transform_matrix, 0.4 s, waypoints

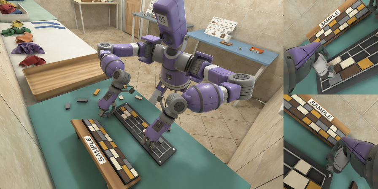R 606 -99 23, -1 0 -100, 98 -19 -1, 9, tips 17 30 107, 18 62 108, 7 45 63, -10 43 56. L 606 169 38, -9 3 -100, -96 25 9, 15, tips 17 -26 106, 17 -69 108, 7 -43 74, -10 -41 66. Base. Camera 954 277 605, -67 -37 -64, -55 83 10
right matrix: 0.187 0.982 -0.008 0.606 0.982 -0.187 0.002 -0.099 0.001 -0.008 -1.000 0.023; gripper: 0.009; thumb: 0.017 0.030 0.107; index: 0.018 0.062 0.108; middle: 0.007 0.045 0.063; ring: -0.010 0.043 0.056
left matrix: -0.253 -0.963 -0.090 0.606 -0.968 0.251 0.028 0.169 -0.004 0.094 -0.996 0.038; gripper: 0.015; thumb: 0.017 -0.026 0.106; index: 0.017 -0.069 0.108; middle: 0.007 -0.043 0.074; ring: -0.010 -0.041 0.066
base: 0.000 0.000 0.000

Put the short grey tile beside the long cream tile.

right matrix: 0.234 0.971 -0.056 0.599 0.972 -0.233 0.017 0.022 0.003 -0.058 -0.998 0.055; gripper: 0.000; thumb: 0.017 0.035 0.104; index: 0.019 0.056 0.105
left matrix: -0.361 -0.932 -0.016 0.567 -0.932 0.361 0.006 0.269 0.000 0.017 -1.000 0.053; middle: 0.007 -0.043 0.073
